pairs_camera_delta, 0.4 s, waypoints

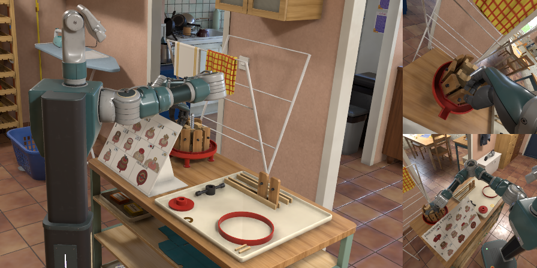R -105 -40 2195, -4 93 36, 76 -20 61, 5, tips 14 35 124, 24 55 125, 5 54 125, -10 43 56, -22 42 51. Base. Camera 903, 5 -94 -35

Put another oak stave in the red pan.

position x=-1 y=+5 z=+2 grip=-5 thumb thumb_x=+1 thumb_y=+19 thumb_z=-7 index index_x=-2 index_y=-8 index_z=-3 middle middle_x=+0 middle_y=-11 middle_z=-6 ring ring_x=+0 ring_y=+0 ring_z=+0 little little_x=+0 little_y=+0 little_z=+0 | base forward=+0 left=+0 turn_left=+0.0
